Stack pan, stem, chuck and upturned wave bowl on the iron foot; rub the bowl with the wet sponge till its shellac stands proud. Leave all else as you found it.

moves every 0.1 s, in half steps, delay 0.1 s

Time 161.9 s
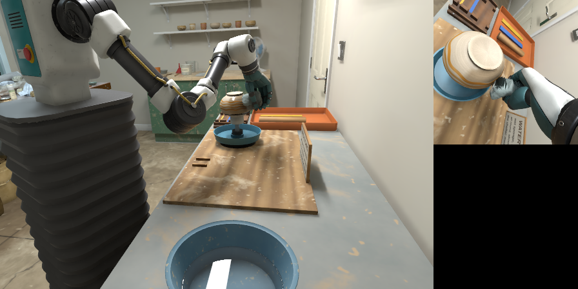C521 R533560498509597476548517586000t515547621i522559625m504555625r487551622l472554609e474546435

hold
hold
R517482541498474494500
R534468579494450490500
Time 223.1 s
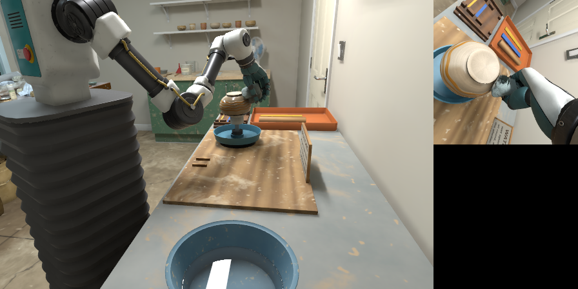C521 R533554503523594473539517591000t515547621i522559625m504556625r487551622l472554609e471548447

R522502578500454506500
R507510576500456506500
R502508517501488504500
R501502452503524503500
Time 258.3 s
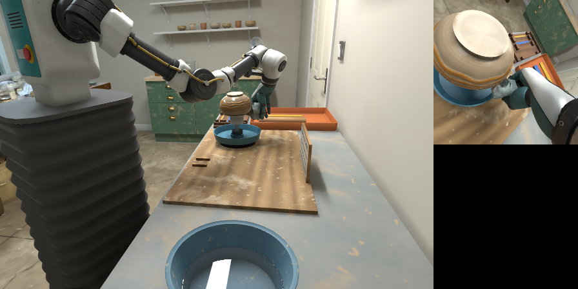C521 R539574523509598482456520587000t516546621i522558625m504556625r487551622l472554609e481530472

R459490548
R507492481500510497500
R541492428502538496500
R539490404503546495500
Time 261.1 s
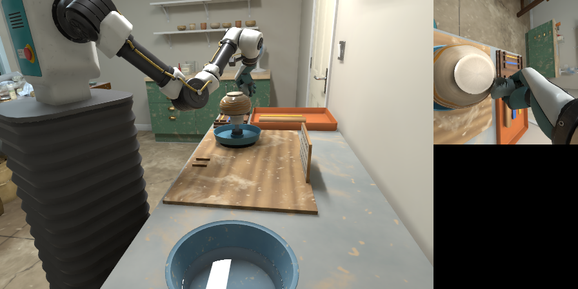C521 R531554531540591507443520580000t516546621i522558625m504556625r487551622l472554609e475540466

R534496429503544497500
R519498460500526500500
R497496521498488501500
R472496566498458504500
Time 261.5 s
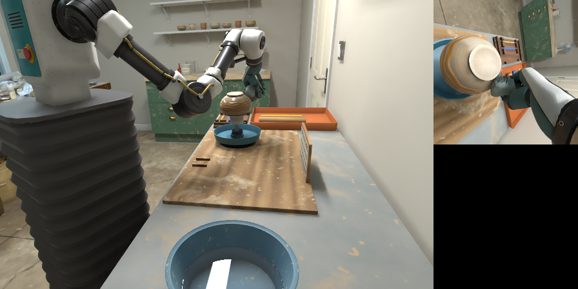C521 R537554521542591499461519590000t516546621i522558625m504556625r487551622l472554609e477542454

R447504574497448505500
R463508540495470504500
R514506488497508503500
R547504447498536501500
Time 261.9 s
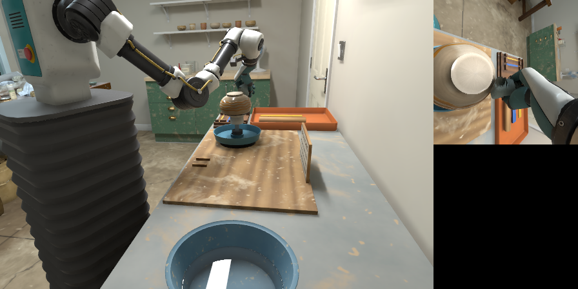C521 R531555533538592507439520577000t516546621i522558625m504556625r487551622l472554609e475539468

R544502425500544500500
R516492454502524499500
R486482520503486495500
R457482561505460493500
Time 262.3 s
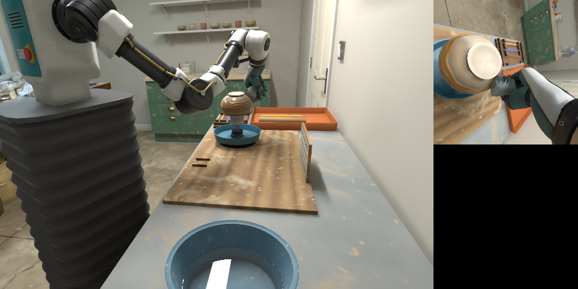C521 R538555523540592501453519586000t516546621i522558625m504556625r487551622l472554609e478540460

R434488562505452493500
R454494526
R504496486502506499500
R542498451500536500500
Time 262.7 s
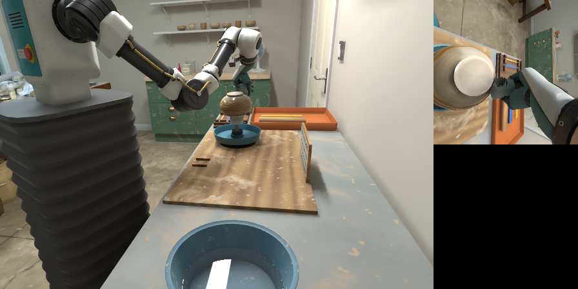C521 R531553531542590510440519577000t516546621i522558625m504556625r487551622l472554609e475541463

R545502433498546501500
R526504462497526503500
R502506527495486507500
R473510573492460509500
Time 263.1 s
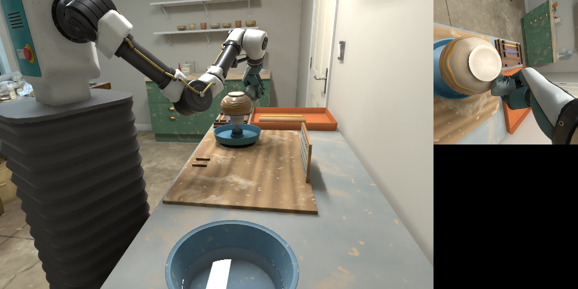C521 R537555524540592502451519585000t516546621i522558625m504556625r487551622l472554609e478539460

R446522581489450512500
R465534543488470513500
R522544492486508515500
R561548442486536517500
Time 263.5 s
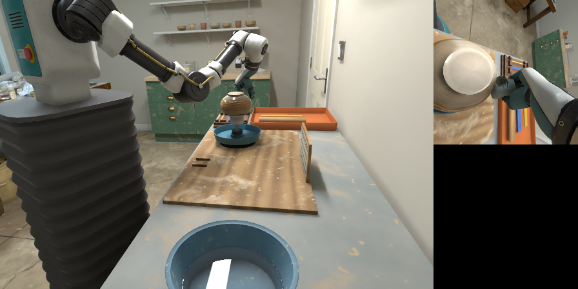C521 R531561535531595502433520571000t516546621i522558625m504556625r487551622l472554609e475536473

R558548414486546517500
R528540444489526515500
R493528514492492509500
R459512566495464507500
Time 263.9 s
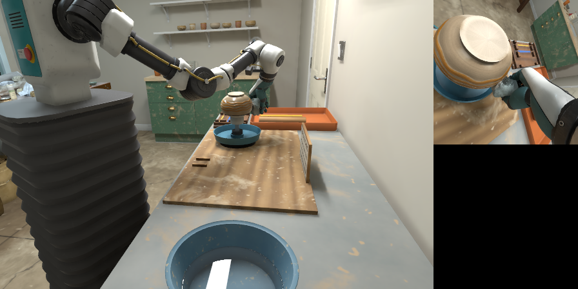C521 R540572524518598488445520581000t516546621i522558625m504556625r487551622l472554609e481530472

R429502574494454505500
R437500543495466504500
R497502490498500501500
R545500445500532500500
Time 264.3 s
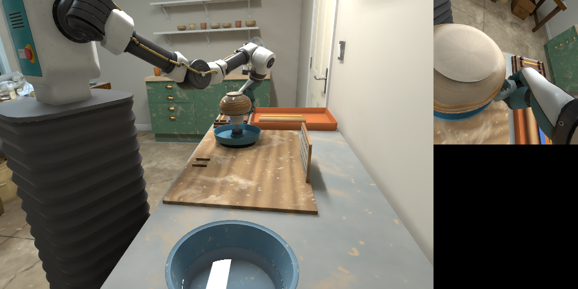C521 R530573535517598488427521566000t516546621i522558625m504556625r487551622l472554609e477527482

R556498418502546499500
R535498439502532499500
R501496507502498499500
R465490567503466497500
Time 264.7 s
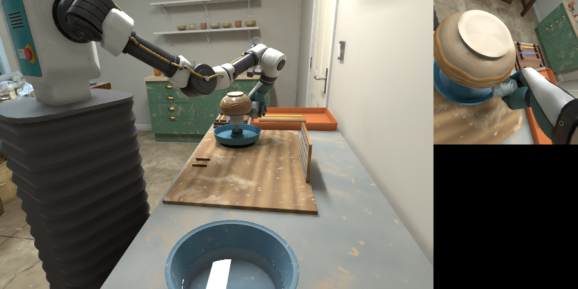C521 R539574524515598486442520579000t516546621i522558625m504556625r487551622l472554609e481529474

R433480581503452495500
R441476548505464493500
R500480494506500492500
R554482449508532491500
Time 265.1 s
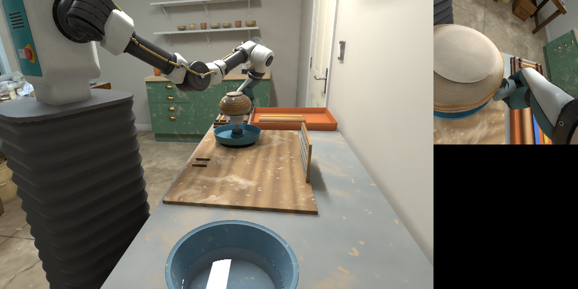C521 R530571536521597493426521564000t516546621i522558625m504556625r487551622l472554609e476528482

R566478420511546491500
R540472439511534491500
R495460510509498489500
R455452567511466488500
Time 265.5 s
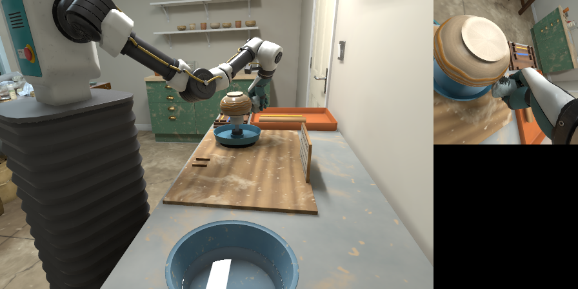C521 R540565526527596495443520580000t516546621i522558625m504556625r487551622l472554609e480533469

R426454571511456488500
R424464544509460489500
R451482513506476495500
R479492500502490499500
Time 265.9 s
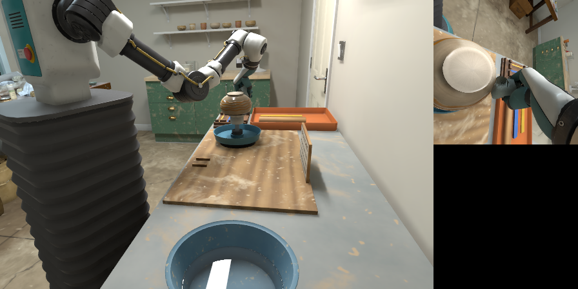C521 R528559537533594509426520564000t516546621i522558625m504556625r487551622l472554609e475535475

hold
hold
R496496501500498500500
R494496502
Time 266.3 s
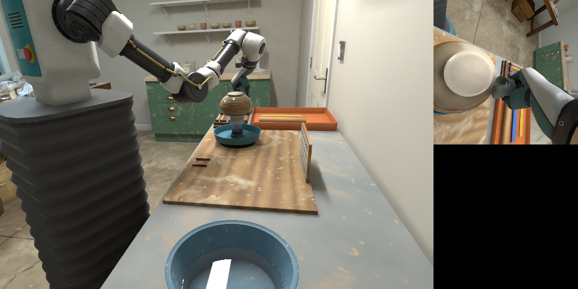C521 R527559537533594509425520562000t516546621i522558625m504556625r487551622l472554609e474536475

hold
hold
R503494492500506500500
R533486464505534496500
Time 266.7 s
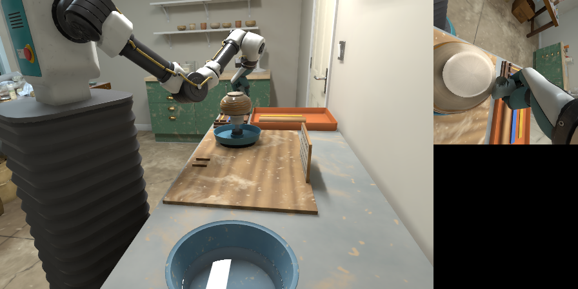C521 R527559537533594510424520562000t516546621i522558625m504556625r487551622l472554609e474536475

R559478434509564492500
R554480406508578491500
R531482407505572493500
R502482469503528495500
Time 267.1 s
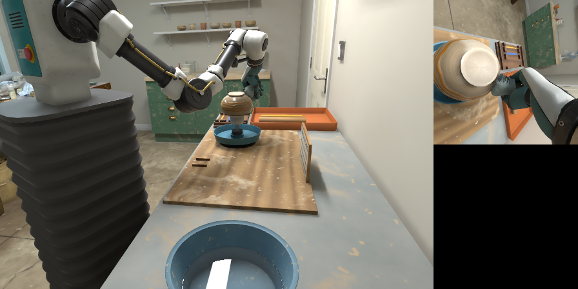C521 R537555522539592498459519589000t516546621i522559625m504556625r487551622l472554609e477540460

R480480538502480493500
R458490570500452494500
R450500559500454497500
R486504512500488500500
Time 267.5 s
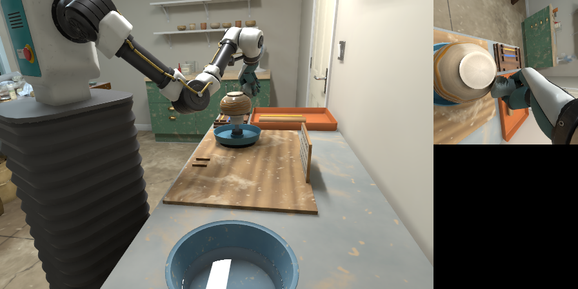C521 R533553529542591504449520584000t516546621i522558625m504556625r487551622l472554609e476541462

R527502467500524503500
R542504435498542504500
R533508434497538505500
R512504490497508505500
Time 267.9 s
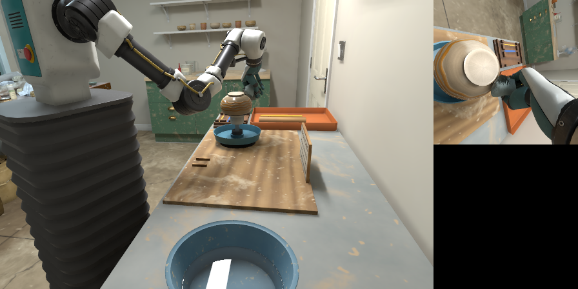C521 R538555520539592496465519591000t516546621i522559625m504556625r487551622l472554609e478541455

R487498553498472504500
R456496577498452501500
R440496562500454497500
R477492510503488495500
